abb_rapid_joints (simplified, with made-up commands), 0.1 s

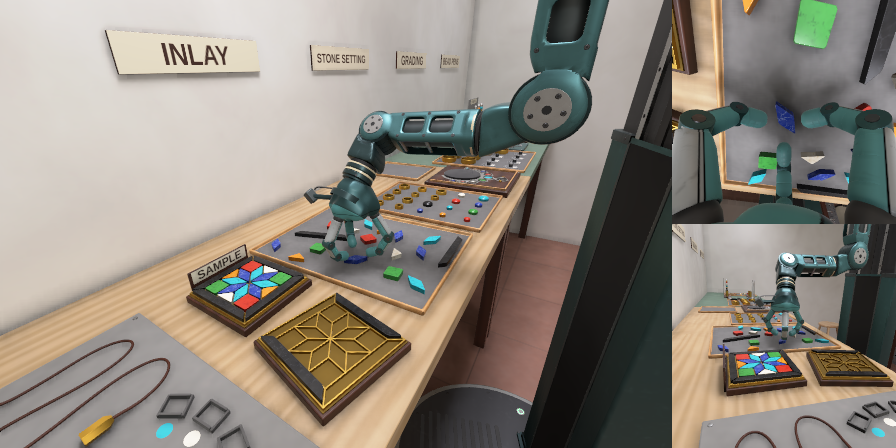R joints 19 -8 95 39 -77 101, 356 -22 24, 0 0 -100, -58 -82 0, 43, tips 0 -29 137, 26 15 136, -26 15 136. Torso joints 811. Base. Camera 225 534 352, 27 -87 -41, -96 -27 -5
MoveAbsJ [18.6,-7.6,94.8,39.0,-77.3,101.2], v10, fine, tool0;
g_MoveTo 42.9;
Set_thumb [0.0,-29.5,136.7];
Set_index [26.0,15.0,136.3];
Set_middle [-25.7,14.9,136.4];
Set_torso [811.1];
Set_base [0.0,0.0,0.0];

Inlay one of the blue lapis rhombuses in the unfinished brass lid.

MoveAbsJ [18.6,-7.5,94.0,39.1,-76.8,100.8], v40, fine, tool0;
g_MoveTo 42.0;
Set_thumb [0.0,-28.0,136.7];
Set_index [25.0,14.8,136.3];
Set_middle [-24.6,14.6,136.4];
Set_base [-0.2,0.0,0.0];
